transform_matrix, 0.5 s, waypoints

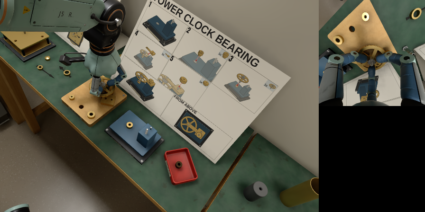R 499 239 46, 0 1 -100, 64 77 1, 24, tips 0 -21 132, 17 10 133, -17 10 133. Base. Camera 361 -188 612, 39 44 -81, 88 -43 19
matrix: -0.769 0.640 0.002 0.499 0.640 0.769 0.008 0.239 0.004 0.007 -1.000 0.046; gripper: 0.024; thumb: 0.000 -0.021 0.132; index: 0.017 0.010 0.133; middle: -0.017 0.010 0.133
base: 0.000 0.000 0.000

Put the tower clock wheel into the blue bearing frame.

matrix: -0.769 0.639 0.003 0.499 0.639 0.769 0.008 0.239 0.003 0.008 -1.000 0.044; gripper: 0.007; thumb: 0.000 -0.013 0.132; index: 0.008 0.005 0.133; middle: -0.009 0.005 0.133
